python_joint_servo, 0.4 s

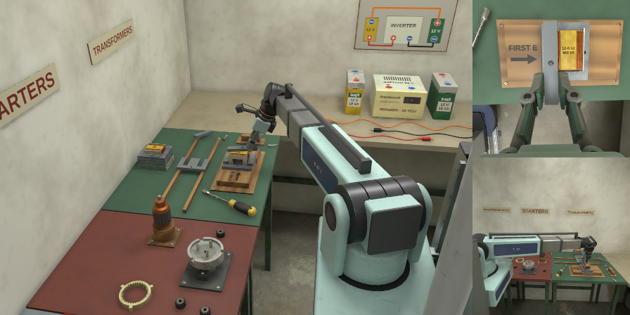R joints 68 86 108 126 22 -75 -73, 408 -652 138, 42 -5 -91, 2 -100 7, 18. Torso joints 701. Base. Camera 167 666 890, 19 -84 -51, -98 -20 -3
arm.servo_j([1.181, 1.504, 0.108, 0.126, 0.389, -1.301, -1.282])
arm.gripper.move(0.018)
torso.move(0.701)
base.move(0.000, 0.000, 0.000)

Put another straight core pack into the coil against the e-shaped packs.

arm.servo_j([1.267, 1.431, 0.097, 0.115, 0.562, -1.308, -1.402])
arm.gripper.move(0.000)
